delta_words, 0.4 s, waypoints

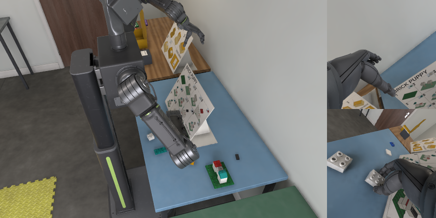R -40 1002 960, 0 100 0, -30 0 96, 29, tips 13 18 105, 20 60 105, 5 60 105, -9 34 56, -18 32 50. L 124 589 1170, 0 100 0, -97 0 -23, 81, tips 13 10 103, 18 -89 104, 3 -90 105, -11 -90 102, -24 -88 86. Base. Camera 1020, -4 66 75, 100 6 0

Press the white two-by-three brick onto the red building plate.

R up 25 near 15 cw 5 close 18t503530489i498486496m500487495r500500497l501500498 L up 1 tipaway 0 B500500500
